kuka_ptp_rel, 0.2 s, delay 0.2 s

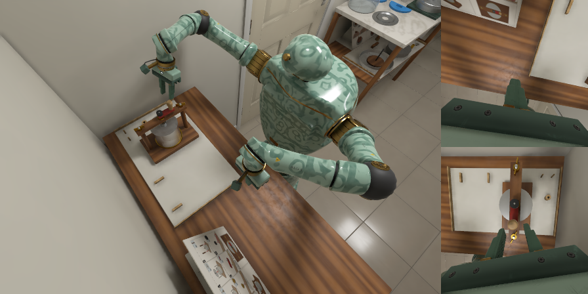R joints 146 60 -113 98 145 -111 57, 502 -346 310, 25 6 -97, 25 -97 0, 38. L joints 140 30 -115 100 154 -101 91, 469 140 254, 0 1 -100, -1 -100 -1, 0. Torso joints 286. Base. Camera 710 313 1004, -28 -40 -87, -79 61 -2

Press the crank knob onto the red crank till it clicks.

R: PTP_REL {A1 1.35, A2 5.29, A3 3.48, A4 3.86, A5 4.24, A6 -7.86, A7 5.12}
L: PTP_REL {A1 0.25, A2 0.09, A3 0.03, A4 -0.13, A5 0.29, A6 -0.28, A7 -0.05}
SET_torso({t1 -2.0})
